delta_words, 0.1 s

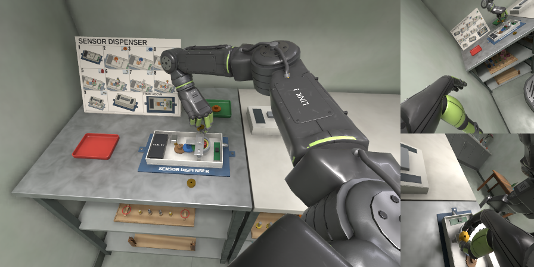R 2 451 483, -1 100 1, 65 1 -76, 19, tips 15 29 124, 24 63 125, 7 63 125, -10 43 56, -22 42 51. L -480 266 -124, 0 100 0, 7 0 -100, 96, tips 15 12 123, 21 -106 124, 4 -106 125, -13 -107 122, -28 -104 102. Base. Head -36 45. Camera 1340, 0 71 70, 100 0 0

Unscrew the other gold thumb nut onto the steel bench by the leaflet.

R left 4 up 11 away 3 cw 7 close 15t500508498i499495499m500497499r500500500l501499500 L right 0 tipaway 0 B500500500 E501500
